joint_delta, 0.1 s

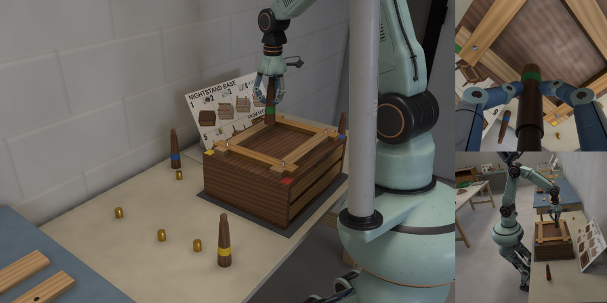R joints -1 11 108 0 53 -120, 426 11 301, -1 0 -100, -53 85 1, 24, tips 0 -20 146, 16 9 146, -18 10 146. Torso joints 255. Base. Camera -499 819 752, 73 -50 -47, -57 -82 -1

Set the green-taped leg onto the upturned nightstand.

R550548425502522289485t500517491i479488487m521487487
